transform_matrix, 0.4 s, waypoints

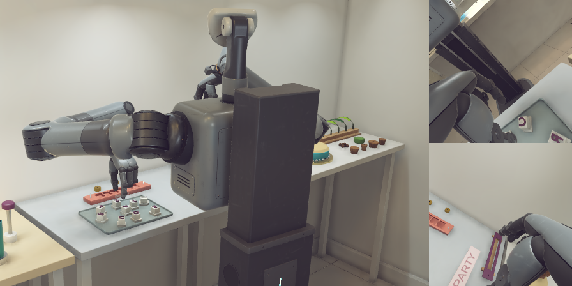R 493 -227 321, 0 0 -100, 100 0 0, 96, tips 17 -13 122, 29 106 124, 6 107 125, -18 107 121. L 424 130 116, 1 0 -100, 100 5 1, 32, tips 17 -13 123, 26 -79 125, 6 -44 75, -13 -40 66. Base. Camera -1021 823 763, 78 -56 -29, -57 -82 4
right matrix: 0.000 1.000 0.000 0.493 1.000 0.000 -0.001 -0.227 -0.001 0.000 -1.000 0.321; gripper: 0.096; thumb: 0.017 -0.013 0.122; index: 0.029 0.106 0.124; middle: 0.006 0.107 0.125; ring: -0.018 0.107 0.121
left matrix: -0.049 0.999 0.008 0.424 0.999 0.049 -0.001 0.130 -0.001 0.008 -1.000 0.116; gripper: 0.032; thumb: 0.017 -0.013 0.123; index: 0.026 -0.079 0.125; middle: 0.006 -0.044 0.075; ring: -0.013 -0.040 0.066
base: 0.000 0.000 0.000

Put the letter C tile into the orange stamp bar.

right matrix: 0.000 1.000 0.000 0.493 1.000 0.000 0.000 -0.226 0.000 0.000 -1.000 0.321
left matrix: 0.127 0.992 0.007 0.414 0.992 -0.127 -0.001 0.131 -0.001 0.007 -1.000 0.073; gripper: 0.031; thumb: 0.016 -0.014 0.123
